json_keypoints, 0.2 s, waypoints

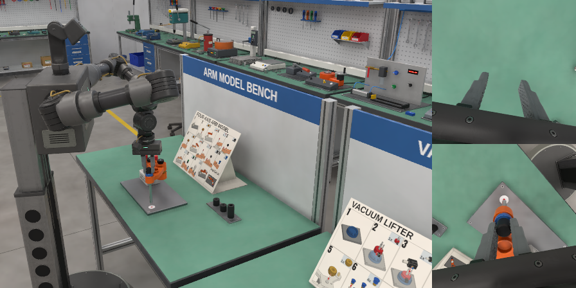R 366 -137 184, 2 0 -100, -97 22 -2, 21. L 350 438 97, 0 0 -100, 73 -69 0, 50. Base. Camera 379 -1752 907, 15 92 -36, 99 -16 0
{"right": {"points": [364.3, -136.3, 304.5, 386.0, -141.4, 184.8, 346.2, -132.4, 184.2]}, "left": {"points": [349.8, 438.2, 217.4, 375.6, 414.0, 97.5, 325.1, 461.9, 97.2]}, "base": [0.0, 0.0, 0.000]}

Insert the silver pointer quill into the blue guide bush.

{"right": {"points": [365.5, -136.4, 303.8, 392.3, -142.7, 184.0, 339.8, -130.7, 183.7]}, "left": {"points": [349.8, 438.1, 217.5, 375.6, 413.9, 97.6, 325.1, 461.8, 97.3]}}
